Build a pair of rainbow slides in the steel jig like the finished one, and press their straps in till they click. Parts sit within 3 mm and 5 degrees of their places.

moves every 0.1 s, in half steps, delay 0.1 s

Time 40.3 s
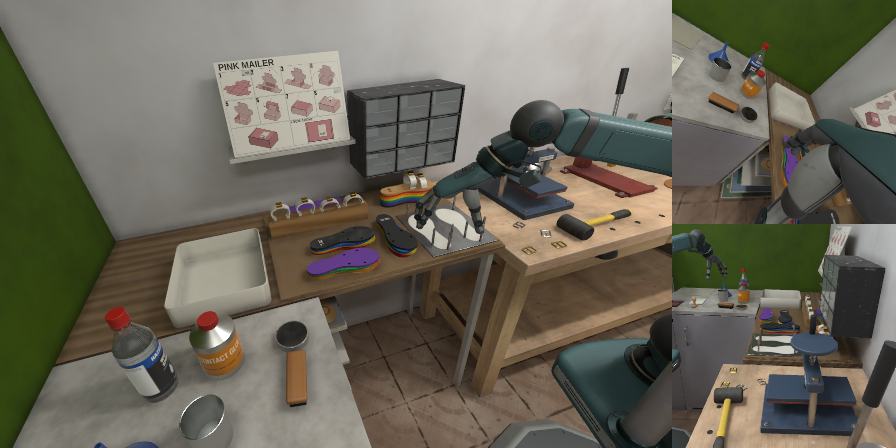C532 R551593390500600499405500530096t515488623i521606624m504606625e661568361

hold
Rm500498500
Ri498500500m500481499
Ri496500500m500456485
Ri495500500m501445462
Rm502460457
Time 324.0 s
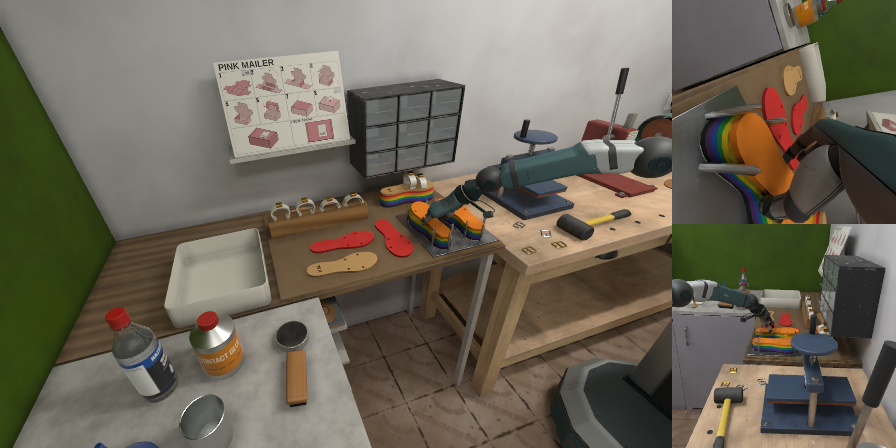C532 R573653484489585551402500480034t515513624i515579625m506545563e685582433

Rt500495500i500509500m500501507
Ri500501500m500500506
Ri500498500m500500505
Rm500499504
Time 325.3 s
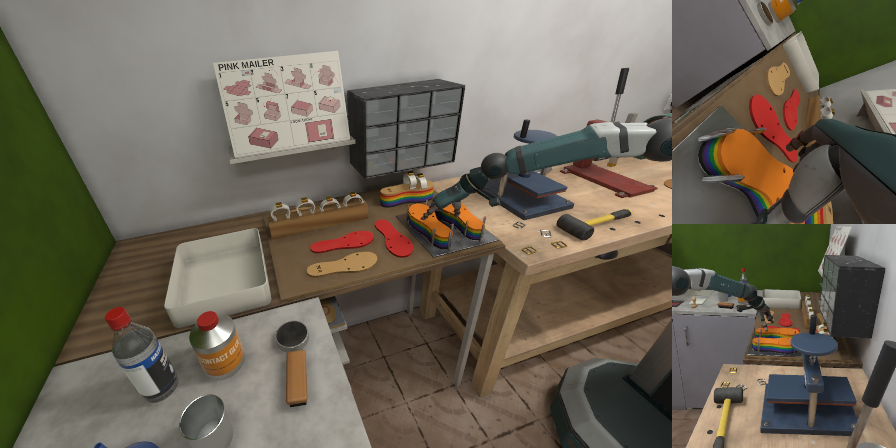C532 R581642479501596529400500504069t515490623i515604624m506543574e688567432

R557478463450558491500
R557482463451560490500
R557484463455562488500
R558486464456564487500
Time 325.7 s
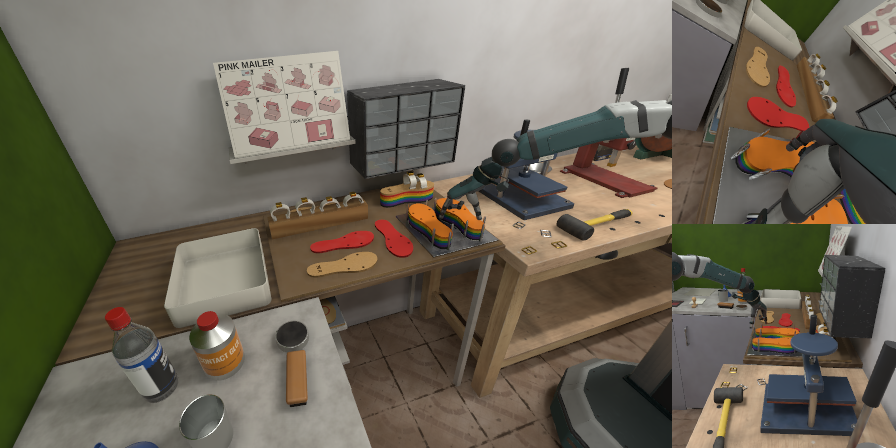C532 R594638469512599491411515544069t515490623i515604624m506543574e692555431

R560488463461566486500
R560492463464566484500
R561494462467568481500
R561496462469568480500
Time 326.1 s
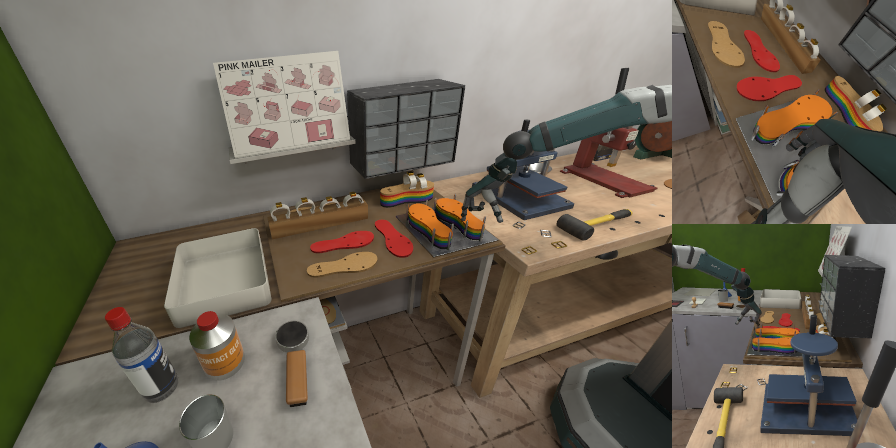C532 R606636460509591459444539573069t515490623i515604624m506543574e696546429

R562498464473570480500
R564500462477570477500
R564502462480570475500
R563504461484570474500
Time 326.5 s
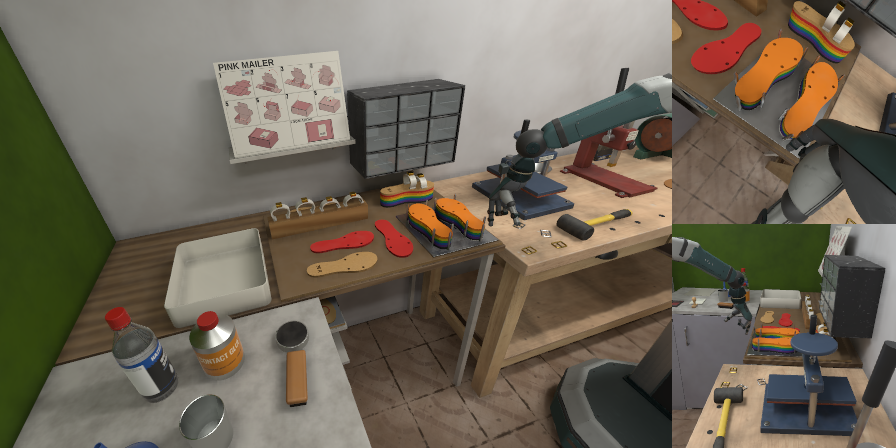C532 R620636451496582442494558582069t515490623i515604624m506543574e701539426

R564504460488570472500
R566504458491570470500
R566506458494570467500
R563508458500568466500
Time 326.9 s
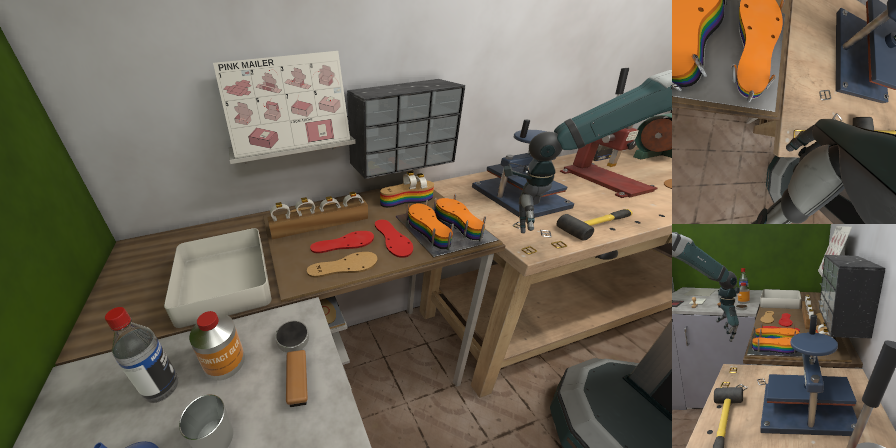C532 R633637442482580443546558567069t515490623i515604624m506543574e704533423

R563508458504568463500
R565508457510566461500
R565508454514564461500
R563510454517562459500
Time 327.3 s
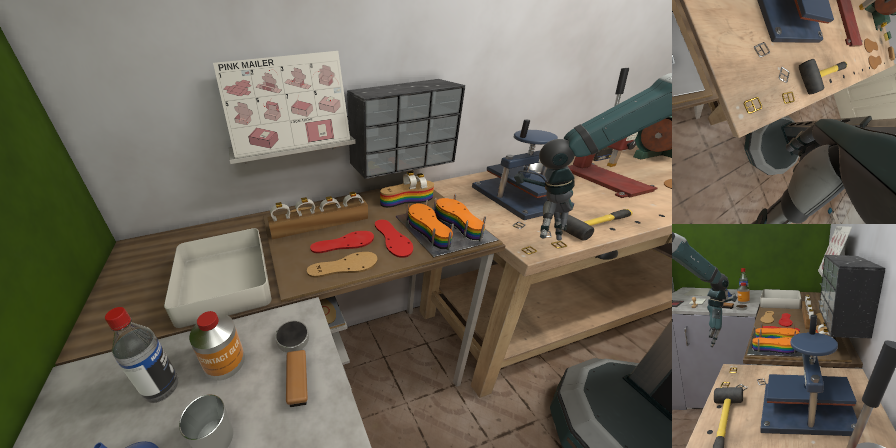C532 R647638434480588458586537536069t515490623i515604624m506543574e705531419

R563510454523560457500
R559512456527556459500
R548510464525544466500
R536508475520530473500
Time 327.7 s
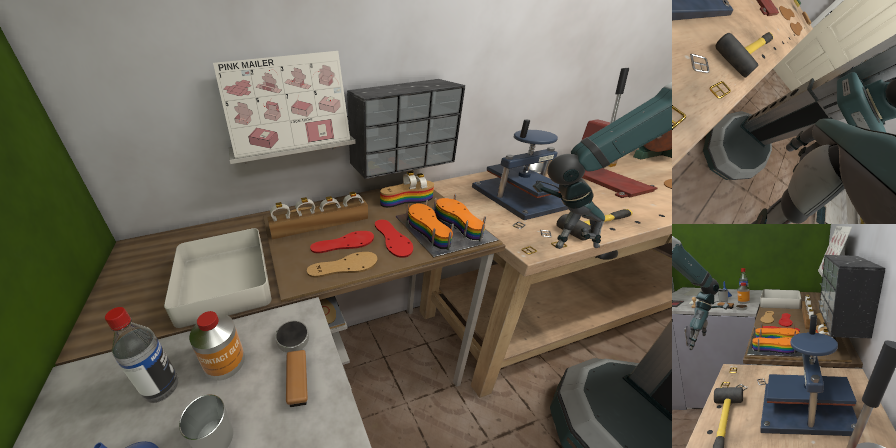C532 R660641426494598481600507502069t515490623i515604624m506543574e703532414

R518504487511516485500
hold
hold
hold
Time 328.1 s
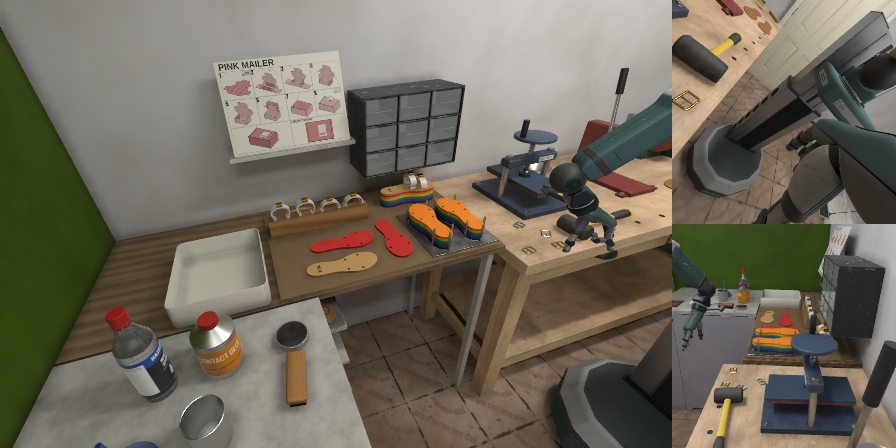C532 R663641424499599487600500495069t515490623i515604624m506543574e702533414

hold
hold
B505500500
B513500500
B523500499
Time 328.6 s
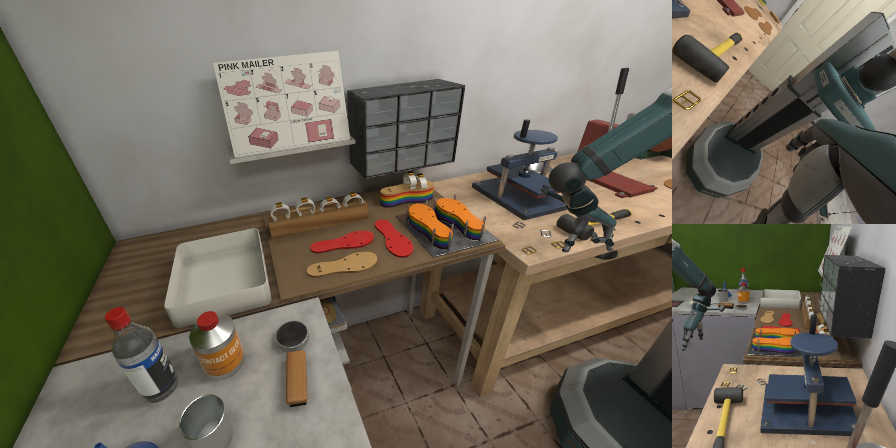C532 R661641424499599486600500496069t515490623i515604624m506543574e699533413

B532500498
B540500497
B547500496
B554500496
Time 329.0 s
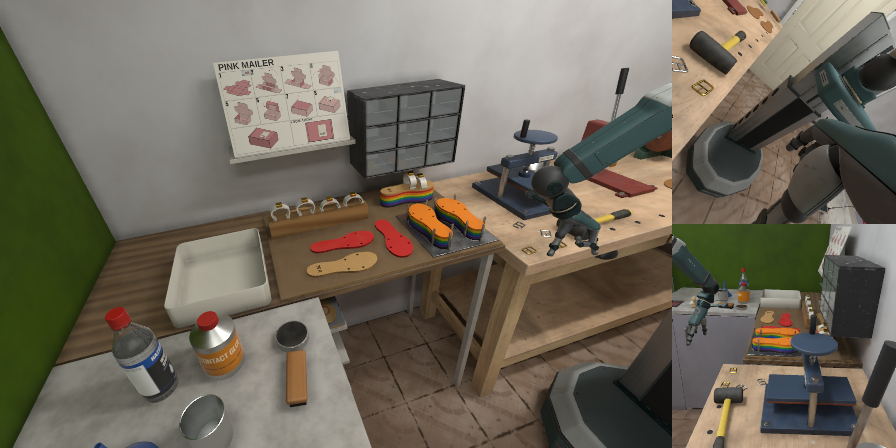C532 R645641420499599486600500495069t515490623i515604624m506543574e684533409

B560500496
B564500496
B567500495
B570499495
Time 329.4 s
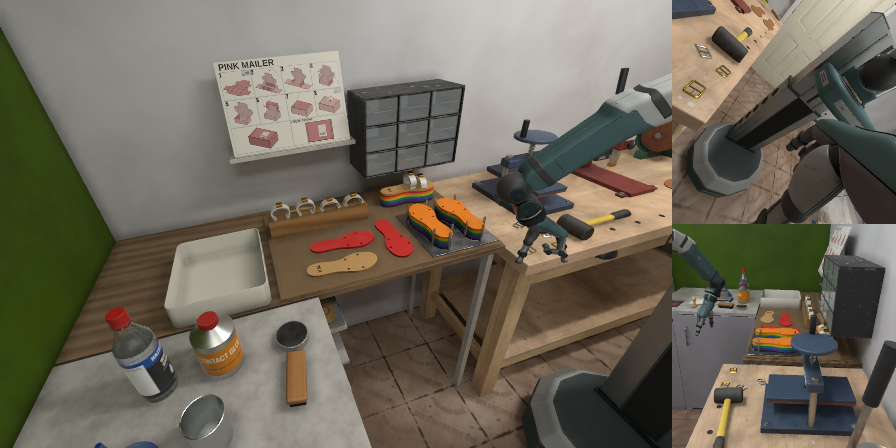C532 R619641414499599486600500494069t515490623i515604624m506543574e658533402

B571499495
B571500497
B570500498
B568500497
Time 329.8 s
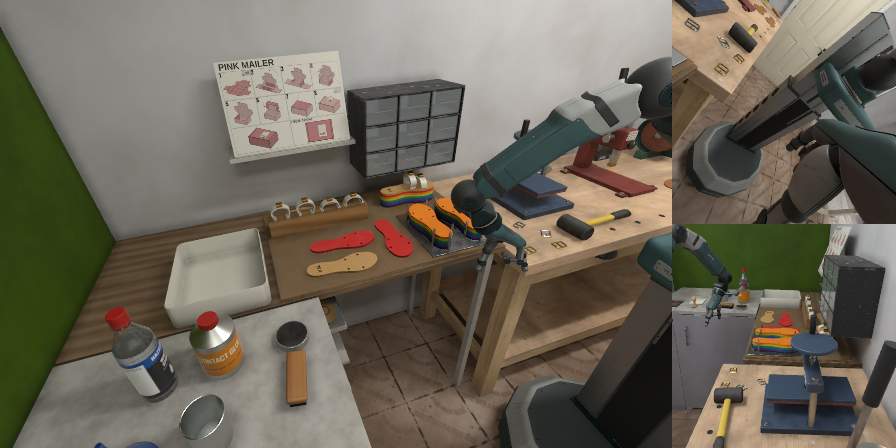C532 R590641407499599486600500493069t515490623i515604624m506543574e629533395

B564500496
B559500496
B553500496
B546500497
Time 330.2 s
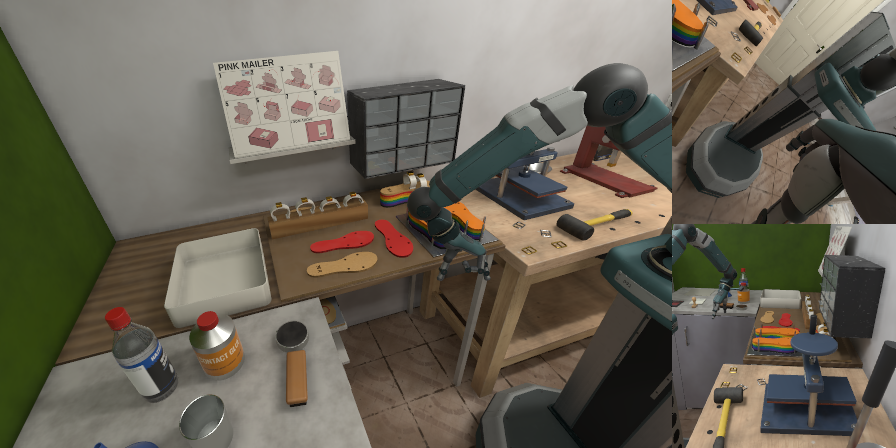C532 R565641402499599486600500492069t515490623i515604624m506543574e604533390

B539500498
B531500498
B522500498
B513500499
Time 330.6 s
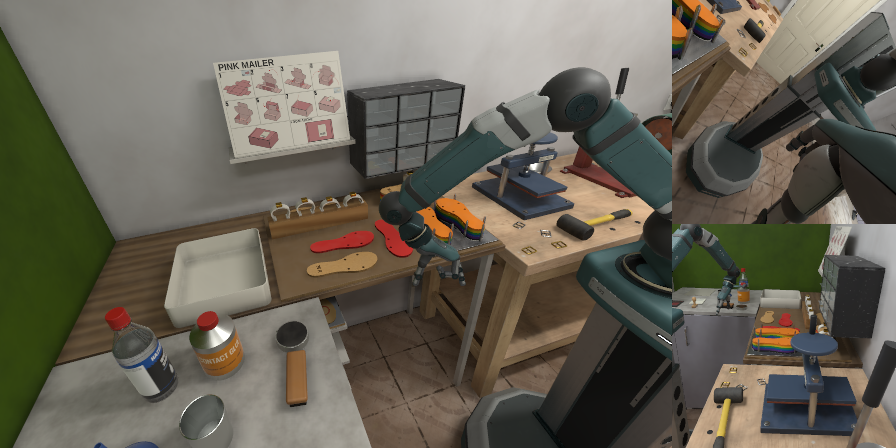C532 R552642399499599486600500491069t515490623i515604624m506543574e591533387

B506500499
B507500494
B515500484
B526499471
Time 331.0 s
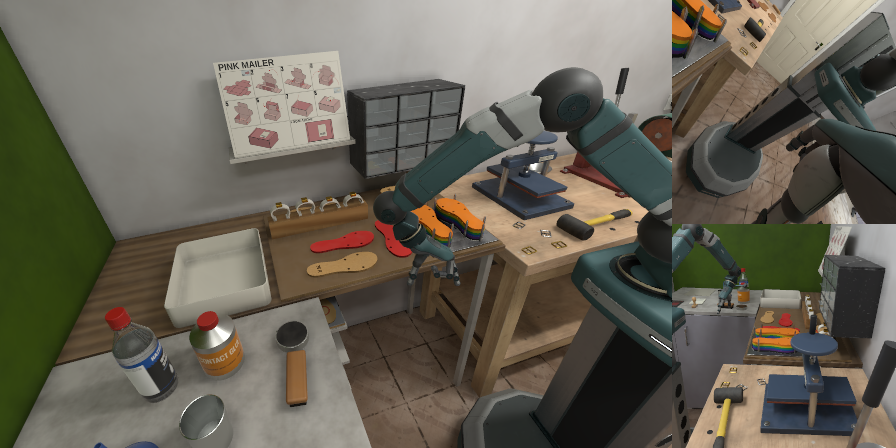C532 R549641401498599486599500489069t515490623i515604624m506543574e587533388

R496502501 B536498460
B545498452
R500500503 B553497445
R499502501 B559497437
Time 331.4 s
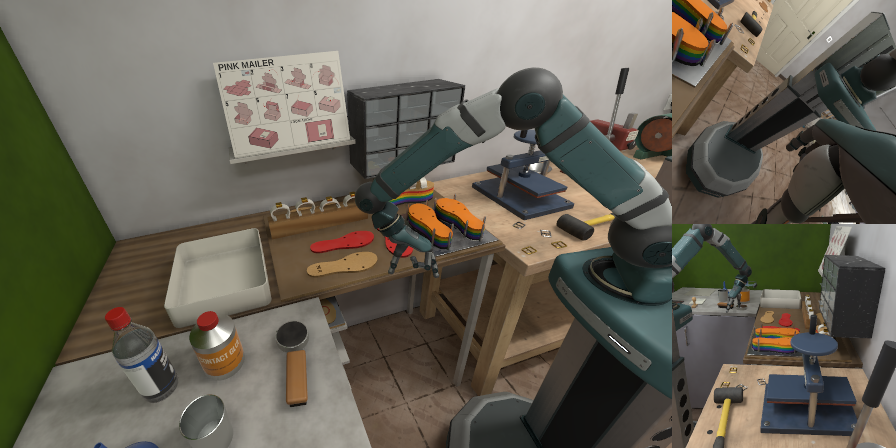C532 R536641414496599487597500475069t515490623i515604624m506543574e572533395

B563496432
B567496429
B569495426
R499500502 B569495426
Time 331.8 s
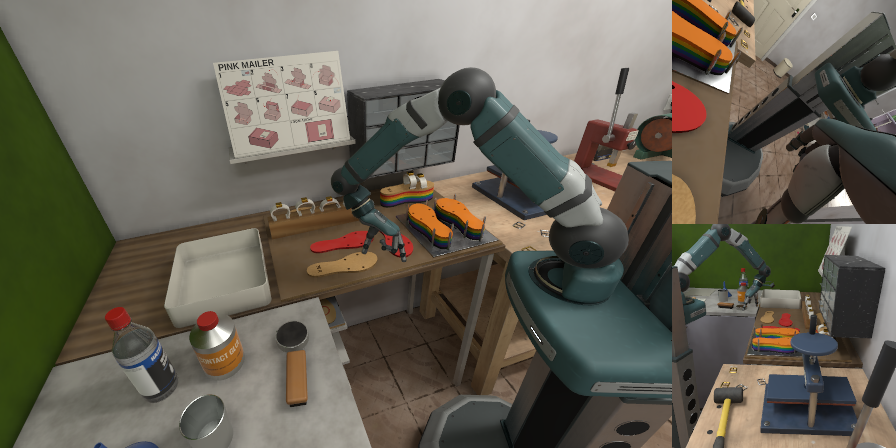C532 R519641436494599488589500455069t515490623i515604624m506543574e551533411

B568495427
B565495432
B561496436
B555496443
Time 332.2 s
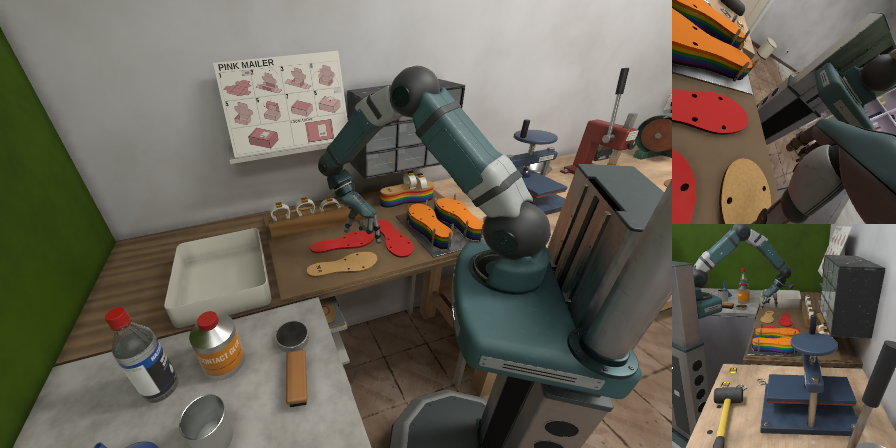C532 R508641462491599489578500437069t515490623i515604624m506543574e533533430

B548497450
B540498458
B531498469
B521499478
